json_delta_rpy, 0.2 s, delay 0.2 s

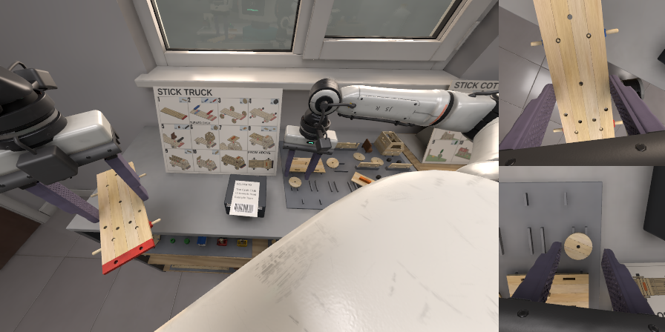R 338 -363 69, -1 3 -100, 70 71 1, 55. L 400 80 216, 0 0 -100, 0 -100 0, 72. Base. Head -33 49. Camera 135 -43 500, 55 -36 -75, -55 -84 0

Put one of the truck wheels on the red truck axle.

{"right": {"position": {"x": 0.0, "y": 0.0, "z": -5.6}, "rotation": {"roll": -0.5, "pitch": 0.2, "yaw": 0.3}}, "left": {"grip": 0.48}}
